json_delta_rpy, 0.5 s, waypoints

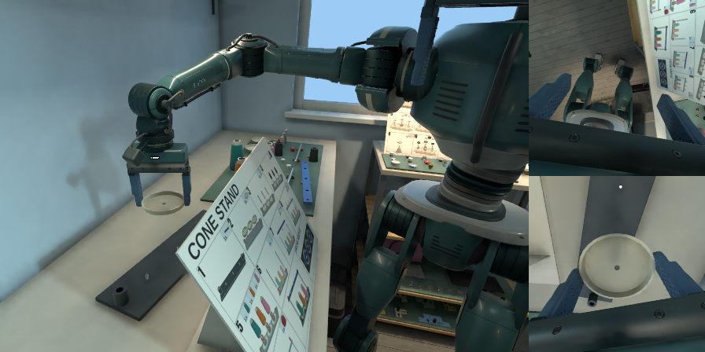R 473 -487 970, -1 -2 -100, 71 -71 1, 88. L 352 -9 1257, 0 0 -100, 0 -100 0, 110. Base. Camera 772 36 1295, -70 -58 -42, -65 76 3

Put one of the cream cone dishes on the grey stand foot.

{"right": {"position": {"x": 82.8, "y": 41.0, "z": -59.4}, "rotation": {"roll": 0.3, "pitch": 0.0, "yaw": -3.1}, "grip": 0.75}, "left": {"position": {"x": -0.3, "y": -0.2, "z": 0.5}}, "base": {"forward": 0.1, "left": 0.1, "turn_left": 0.0}}
